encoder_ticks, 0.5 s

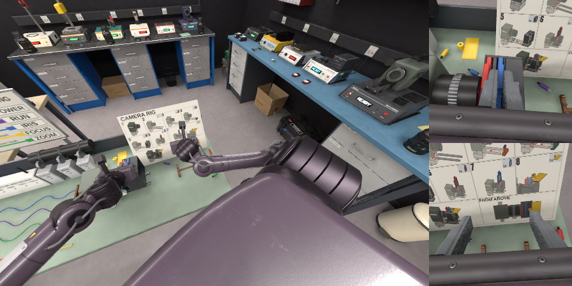R joints 9 45 -45 120 50 -73 -148, 521 -267 208, 70 -32 -64, -43 -90 -3, 76. L joints 59 35 -86 103 -13 -48 -97, 587 -15 216, 75 -34 -57, -43 -90 -4, 7. Torso joints 889. Base. Camera 108 -56 744, 43 -45 -78, -72 -69 0
2147,2558,1536,3408,2615,1212,359,76,2722,2445,1068,3219,1896,1505,945,7,889,0,0,2048

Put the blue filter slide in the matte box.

2148,2557,1536,3408,2615,1212,359,76,2722,2447,1064,3221,1906,1506,941,22,889,0,0,2048
